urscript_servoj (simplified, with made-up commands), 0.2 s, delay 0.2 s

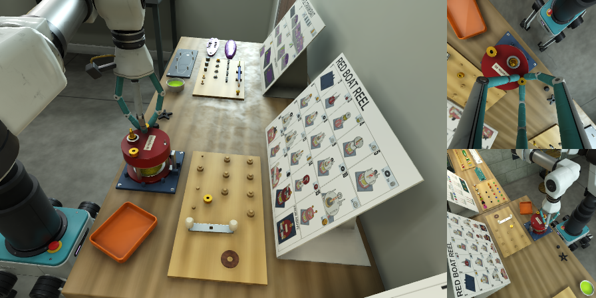R joints 102 23 -86 124 97 -93 -7, 452 39 110, 0 0 -100, -30 95 0, 14, tips 0 -11 199, 11 6 199, -14 9 199. Torso joints 260. Base. Camera 662 -470 530, -2 73 -68, 99 8 6
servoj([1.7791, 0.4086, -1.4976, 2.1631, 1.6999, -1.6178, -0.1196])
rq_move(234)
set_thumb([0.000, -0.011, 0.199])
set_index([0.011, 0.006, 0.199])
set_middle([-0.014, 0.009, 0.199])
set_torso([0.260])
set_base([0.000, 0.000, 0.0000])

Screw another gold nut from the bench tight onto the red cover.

servoj([1.8227, 0.4114, -1.5377, 2.1575, 1.7195, -1.5747, 0.9400])
rq_move(255)
set_thumb([0.000, -0.007, 0.197])
set_index([0.003, 0.006, 0.197])
set_middle([-0.008, 0.003, 0.197])
set_base([0.000, 0.000, 0.0001])
